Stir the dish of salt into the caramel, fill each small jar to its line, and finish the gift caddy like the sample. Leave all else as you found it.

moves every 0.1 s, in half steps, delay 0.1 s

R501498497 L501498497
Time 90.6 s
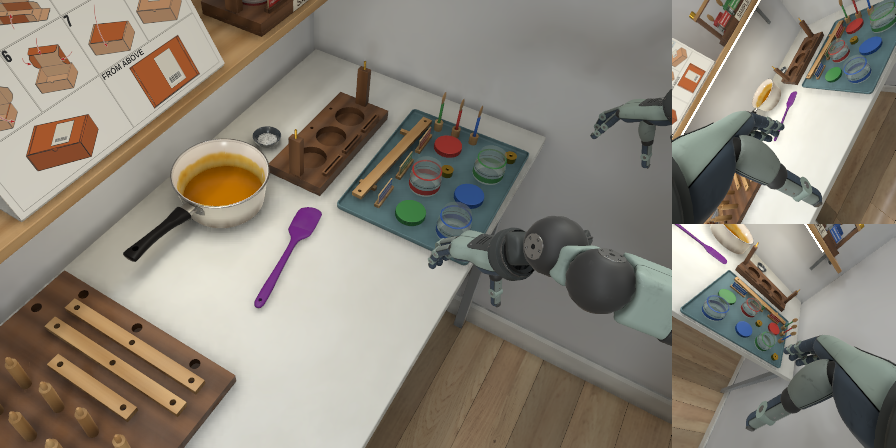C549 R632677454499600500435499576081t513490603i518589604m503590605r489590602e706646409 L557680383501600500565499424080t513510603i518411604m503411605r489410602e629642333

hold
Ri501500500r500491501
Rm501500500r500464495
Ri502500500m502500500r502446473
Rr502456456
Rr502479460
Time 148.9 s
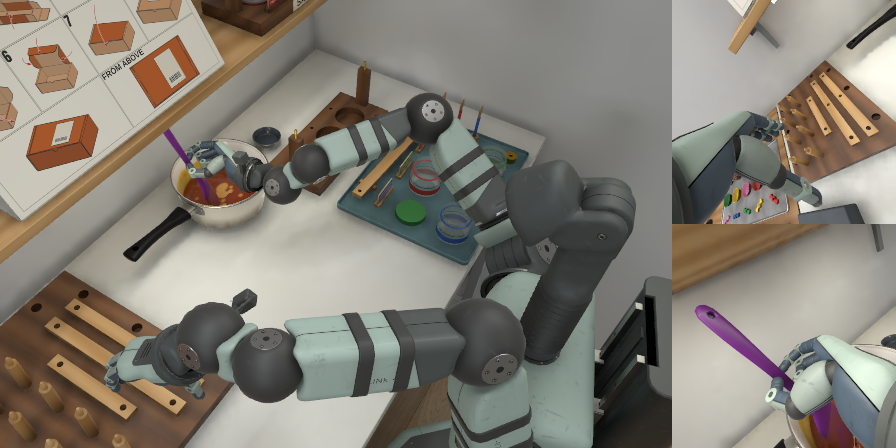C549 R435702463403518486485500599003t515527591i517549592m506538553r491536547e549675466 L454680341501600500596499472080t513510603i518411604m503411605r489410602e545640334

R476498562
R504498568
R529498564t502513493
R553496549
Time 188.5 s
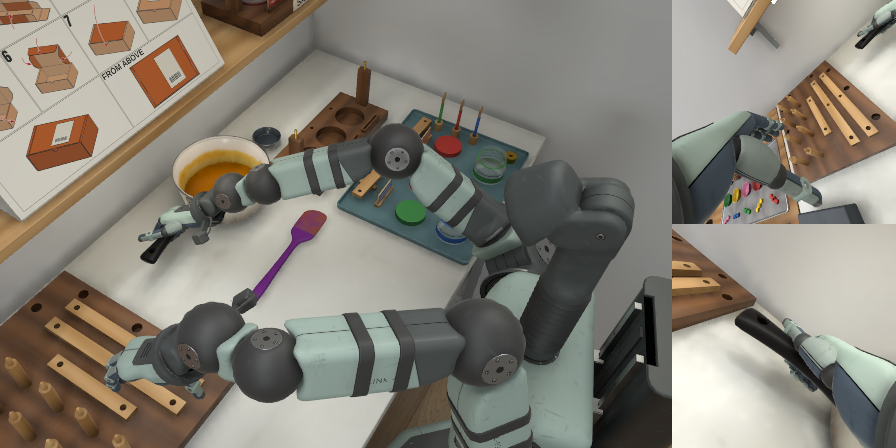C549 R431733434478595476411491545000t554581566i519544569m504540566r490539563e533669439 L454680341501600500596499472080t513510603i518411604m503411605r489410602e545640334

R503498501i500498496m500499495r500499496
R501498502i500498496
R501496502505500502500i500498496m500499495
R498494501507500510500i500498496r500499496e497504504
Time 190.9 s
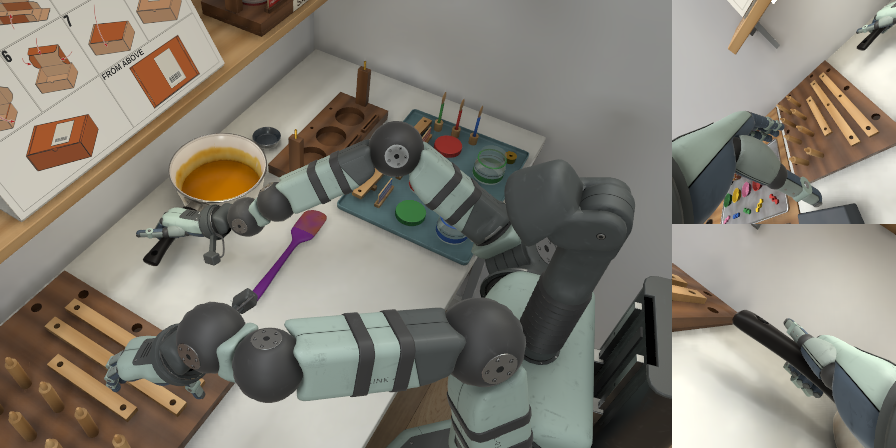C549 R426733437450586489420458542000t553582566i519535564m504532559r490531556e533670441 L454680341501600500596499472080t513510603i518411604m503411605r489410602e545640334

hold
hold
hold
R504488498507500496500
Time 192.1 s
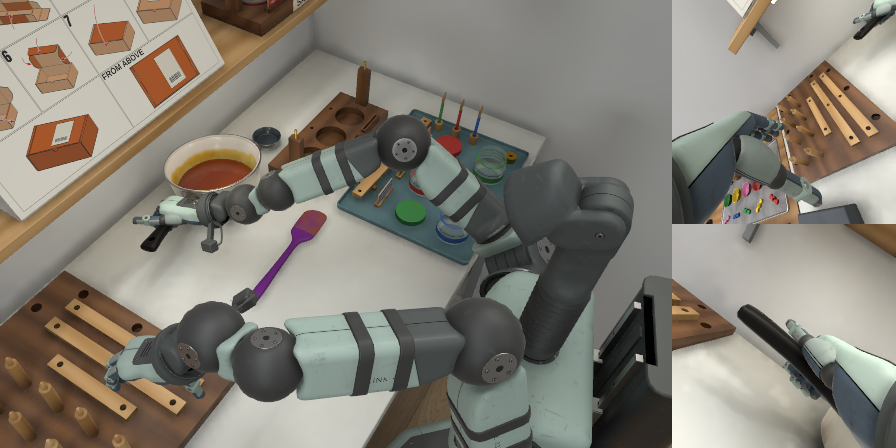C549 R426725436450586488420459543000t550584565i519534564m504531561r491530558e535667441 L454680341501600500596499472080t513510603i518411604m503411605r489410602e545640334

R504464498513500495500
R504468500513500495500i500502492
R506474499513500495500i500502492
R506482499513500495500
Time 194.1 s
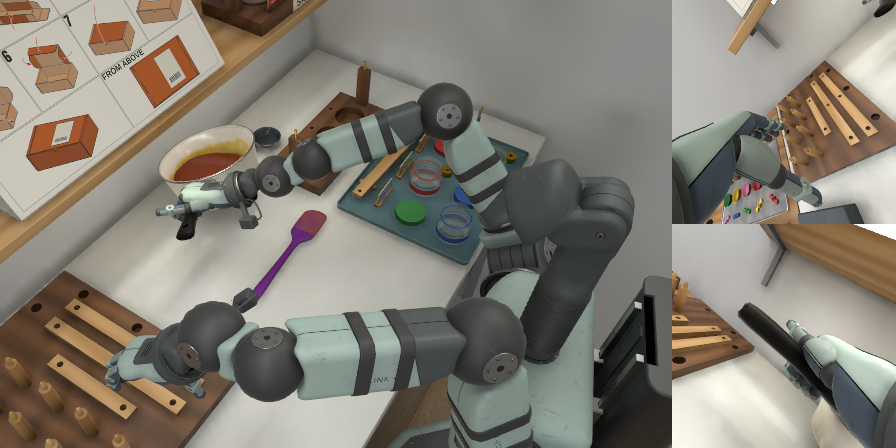C549 R443708427455585473411462527000t549585565i519532564m504530561r491529558e551655447 L454680342501600500596499472080t513510603i518411604m503411605r489410602e545640334

R572450457497472495500
R571450455496472497500
R571450455497472499500
R572450457497472499500
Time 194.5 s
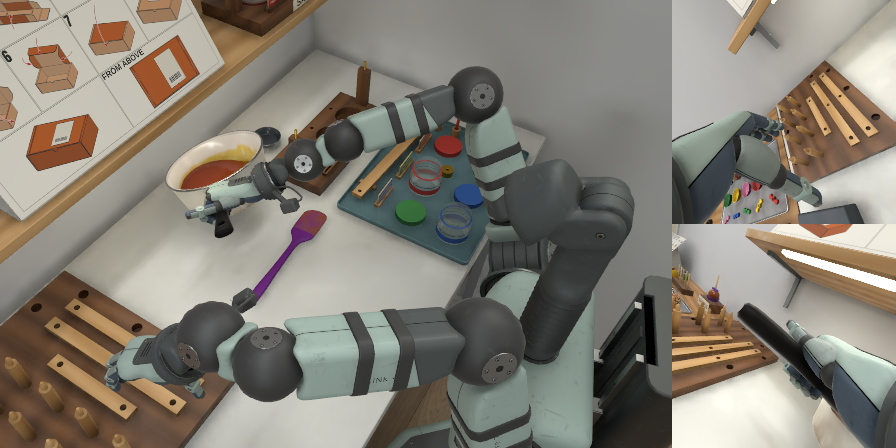C549 R458699418464582456407466512000t549585565i518532564m504530561r491529558e564652455 L454680342501600500596499472080t513510603i518411604m503411605r489410602e545640334

R572450457497472499500
R570452456497472499500
R570452456497472499500
R571450455496472500500
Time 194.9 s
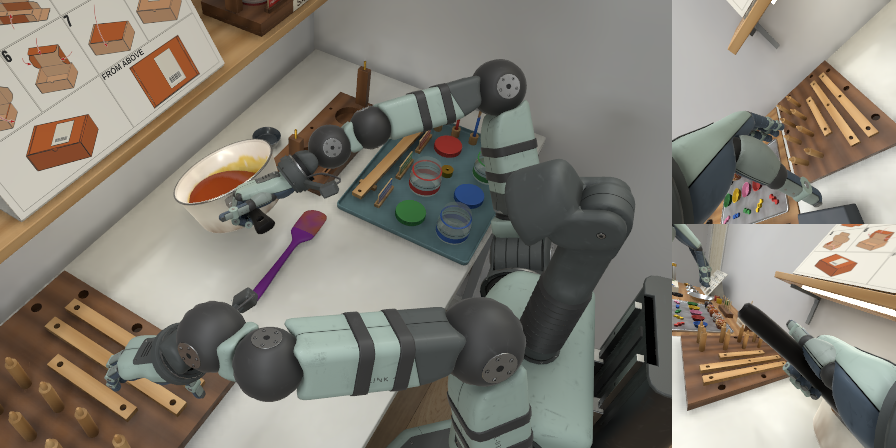C549 R471691410474578443406467498000t549585565i518532564m504530561r491529558e574653461 L454680342501600500596499472080t513510603i518411604m503411605r489410602e545640334

R571452455496472500500e525528539
R571452455496472502500
R569454459496472502500e511540542
R568452457497472504500e507536535
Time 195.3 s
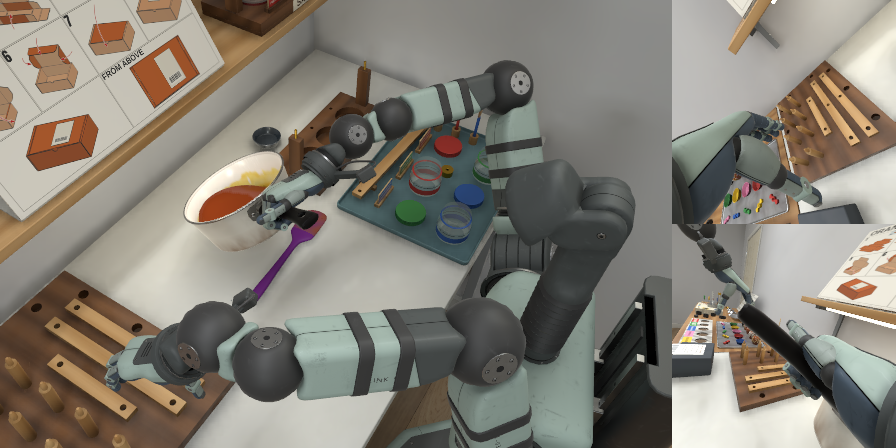C549 R488681399490571431407468480000t549585565i518532564m504530561r491529558e580658469 L454680342501600500596499472080t513510603i518411604m503411605r489410602e545640334

R568452457497472504500e509522522
R570450452496472505500e514506509
R568452453495474503500e512502505
R561458461497476504500e509500504
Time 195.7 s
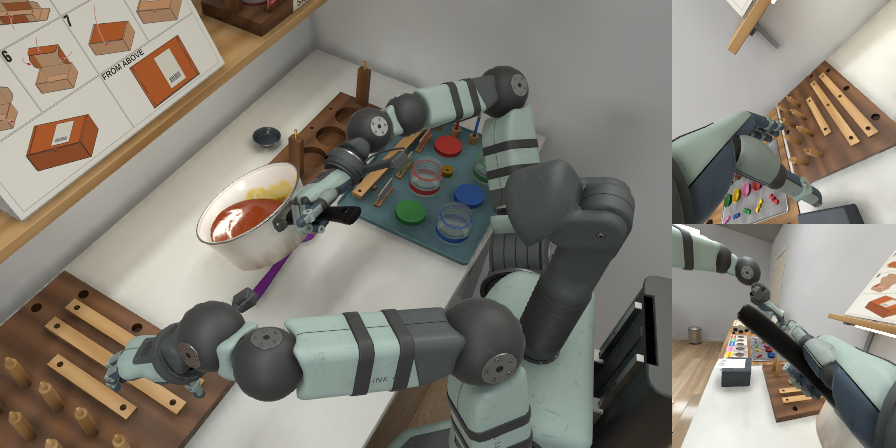C549 R503672390505564423413466466000t549585565i518532563m504530560r491529557e581665475 L454680342501600500596499472080t513510603i518411604m503411605r489410602e545640334

R544468472500482504500m501503492e506498503
R526478484503490505500e506494499
Re507494496
Re507494496
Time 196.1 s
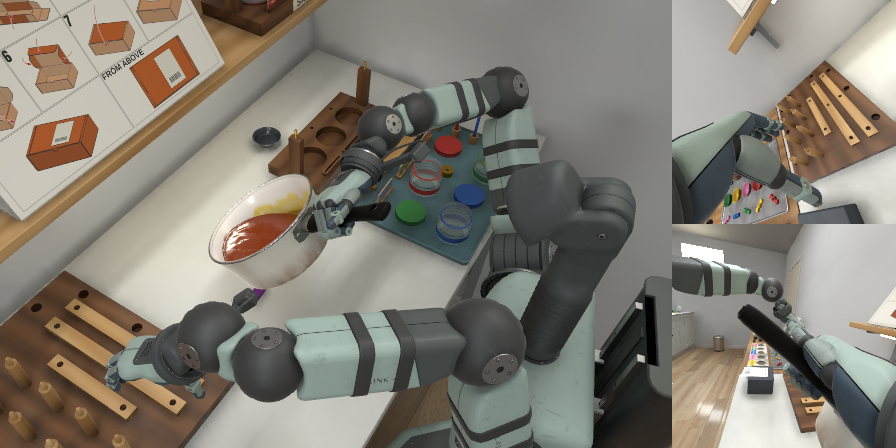C549 R511667385514560421416465458000t549585565i518532563m504530560r491529557e581666475 L454680341501600500596499472080t513510603i518411604m503411605r489410602e545640334

R501494497507500512500e505494497
Rm500503492e505494497
R502494499507500512500r500503493e505494497
R502494499507500512500e505494497
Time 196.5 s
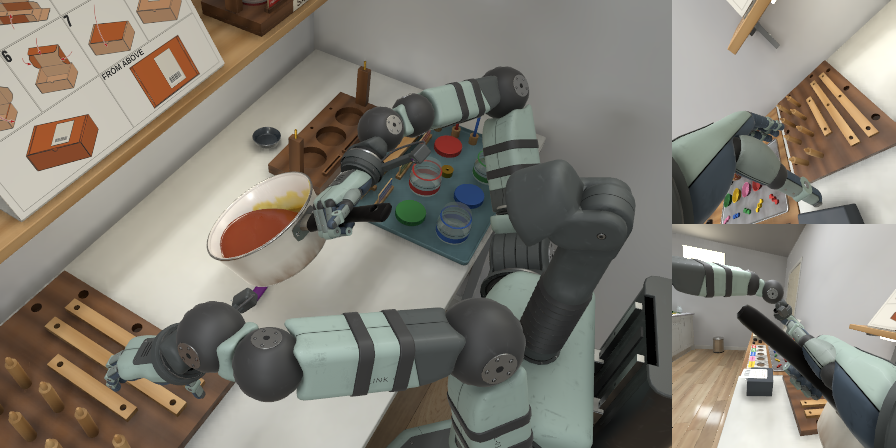C549 R511667385513560421417463458000t549584565i518532563m504529560r491529557e582666475 L454680342501600500596499472080t513510603i518411604m503411605r489410602e545640334

Re504494495
R504494498e504494495
R504494498507500510500i501502492m500504492e503494496
Re503492496
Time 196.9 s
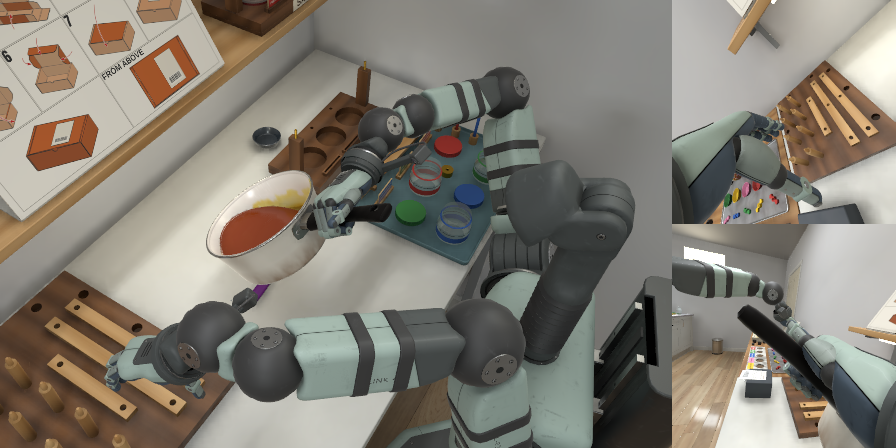C549 R511667385512560421417462459000t549584565i518532563m504529560r491528557e582666475 L454680342501600500596499472080t513510603i518411604m503411605r489410602e545640334

Re502492495
Re502492495
Re502494495
Re502492495
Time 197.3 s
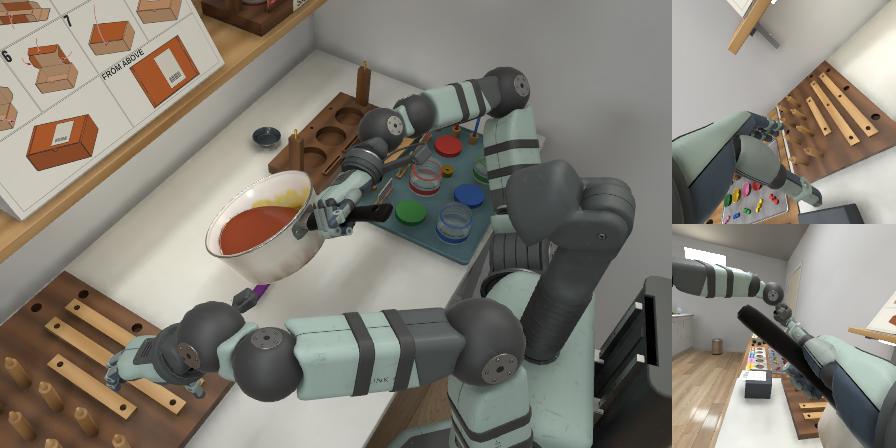C549 R511667385512560421418461459000t549584565i518532563m504529560r491528556e582666476 L454680342501600500596499472080t513510603i518411604m503411605r489410602e545640334

Re502492495
Re502492495
Re502494495
Re502494495
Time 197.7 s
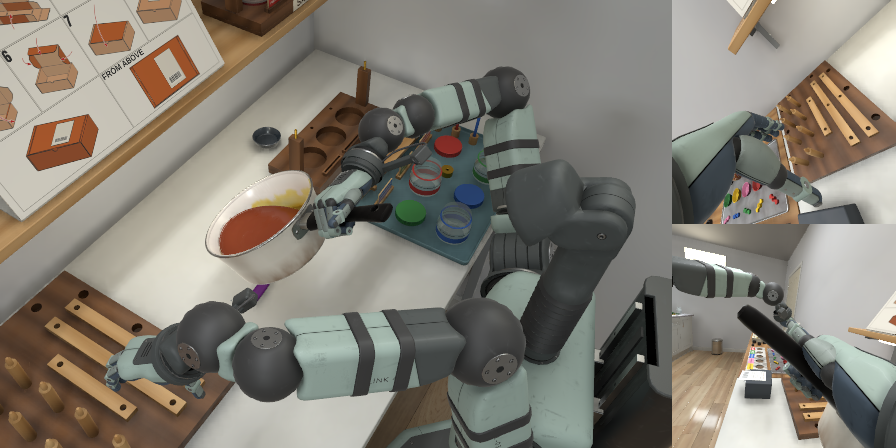C549 R511667385512560421418461459000t549585565i518532563m504529560r491528556e582666476 L454680342501600500596499472080t513510603i518411604m503411605r489410602e545640334

Re502492495
Re502492495
Re502492495
Re502492495
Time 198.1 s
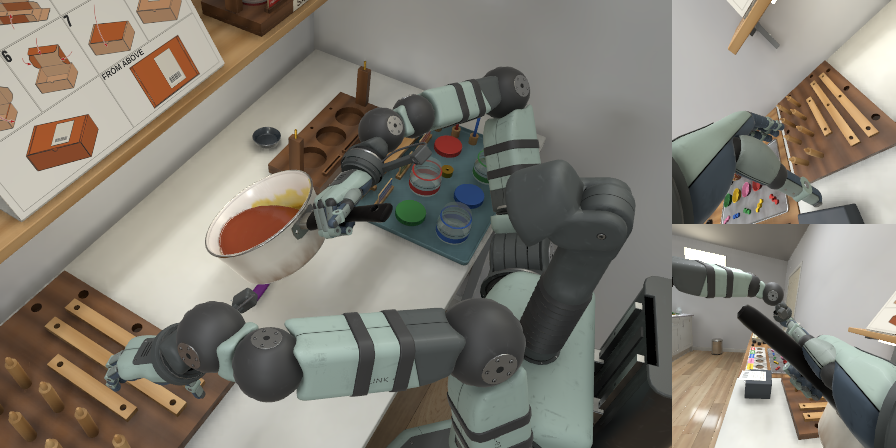C549 R511667385512560420418461459000t549585565i518532563m504529560r491528556e582666476 L454680342501600500596499472080t513510603i518411604m503411605r489410602e545640334

Re502492495
Re500494496
Re500494496
Re502492495
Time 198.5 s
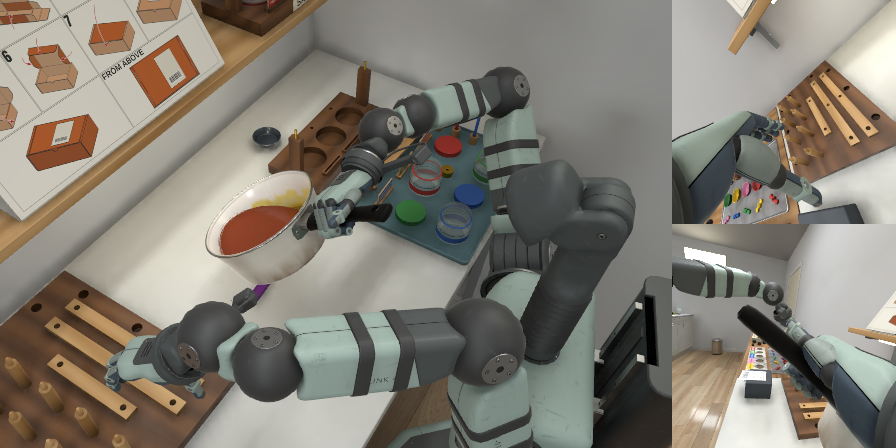C549 R511667385512560421418461459000t549585565i518532563m504529560r491528556e582666476 L454680342501600500596499472080t513510603i518411604m503411605r489410602e545640334

Re502492495
Re502492495
Re502494495
Re502494495
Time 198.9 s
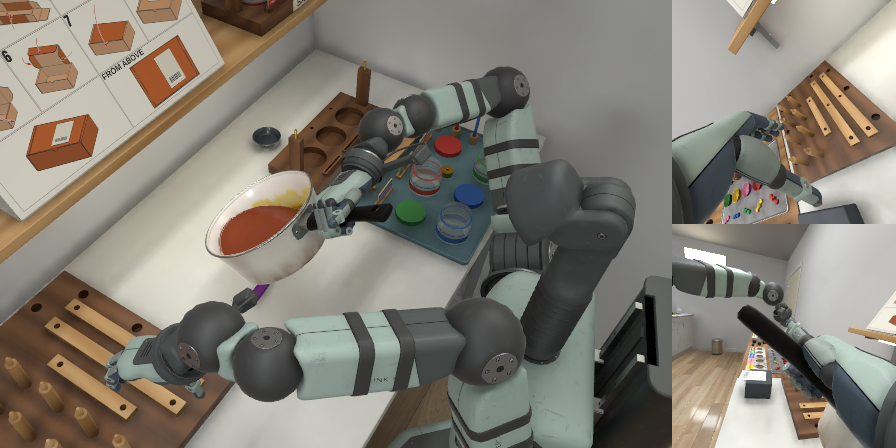C549 R511667385512560421418461459000t549585565i518532563m504529560r491528556e582666476 L454680342501600500596499472080t513510603i518411604m503411605r489410602e545640334

Re502492495
Re502492495
Re502492495
Re502492495
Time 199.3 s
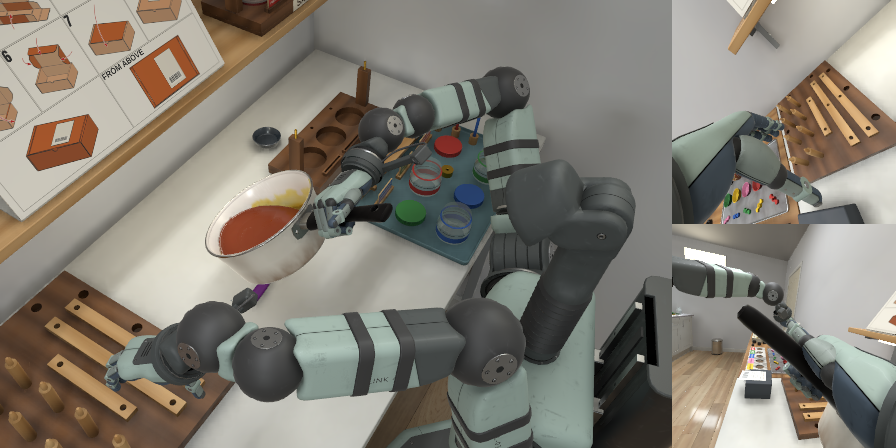C549 R511667385511560421418461459000t549585565i518532563m504529560r491528556e582666476 L454680342501600500596499472080t513510603i518411604m503411605r489410602e545640334

Re502492495
Re502494495
Re502494495
Re502492495
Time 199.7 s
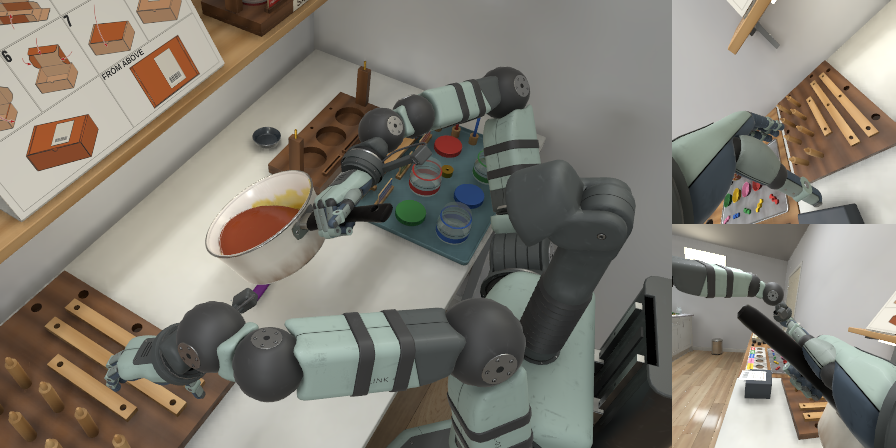C549 R511667385512560420418461459000t549585565i518532563m504529560r491528556e582666476 L454680342501600500596499472080t513510603i518411604m503411605r489410602e545640334

Re502492495
Re502492495
Re502492495
Re502492495
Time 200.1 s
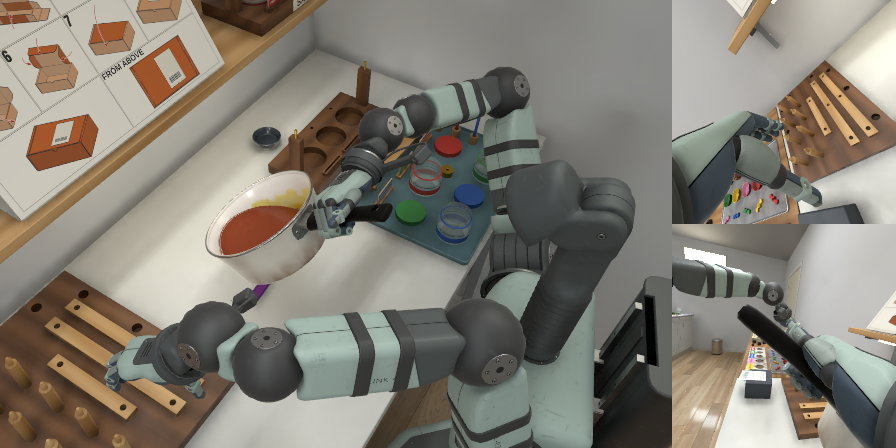C549 R511667385512560420418461459000t549585565i518532563m504529560r491528556e582666476 L454680342501600500596499472080t513510603i518411604m503411605r489410602e545640334

Re502494495
Re502494495
Re502492495
Re502492495
